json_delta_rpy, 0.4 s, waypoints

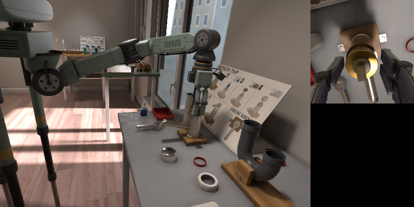R 803 -130 142, 0 0 -100, -7 -100 0, 58. Base. Camera 546 -754 402, 14 92 -37, 99 -13 7

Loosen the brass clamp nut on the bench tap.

{"arm": {"position": {"x": -0.1, "y": 0.1, "z": -0.4}, "rotation": {"roll": 0.2, "pitch": -0.4, "yaw": -51.0}}, "base": {"forward": -0.2, "left": 0.1, "turn_left": 0.0}}
